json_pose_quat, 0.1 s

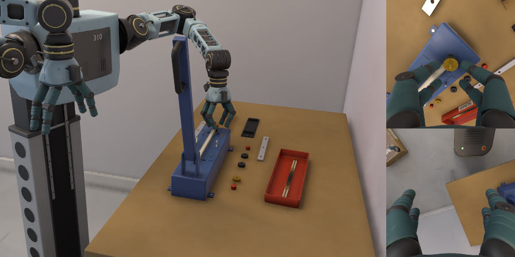R 329 -261 305, 0 0 -100, 0 100 0, 112, tips 19 -66 131, 19 66 131, -19 66 131, -19 -66 131. L 356 359 103, 8 -4 -100, 49 87 1, 31, tips 19 23 131, 19 -24 131, -19 -24 131, -19 23 131. Base. Camera 1034 -813 640, -51 77 -38, 82 57 3
{"right": {"position": [0.329, -0.261, 0.305], "rotation": [0.001, 0.000, -1.000, 0.000], "gripper": 0.112, "thumb": [0.019, -0.066, 0.131], "index": [0.019, 0.066, 0.131], "middle": [-0.019, 0.066, 0.131], "ring": [-0.019, -0.066, 0.131]}, "left": {"position": [0.356, 0.359, 0.103], "rotation": [0.045, 0.251, 0.967, -0.009], "gripper": 0.031, "thumb": [0.019, 0.023, 0.131], "index": [0.019, -0.024, 0.131], "middle": [-0.019, -0.024, 0.131], "ring": [-0.019, 0.023, 0.131]}, "base": [0.000, 0.000, 0.000]}

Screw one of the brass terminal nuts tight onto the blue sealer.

{"left": {"position": [0.358, 0.369, 0.104], "rotation": [0.045, -0.047, 0.998, 0.005], "middle": [-0.019, -0.024, 0.130], "ring": [-0.019, 0.024, 0.131]}}
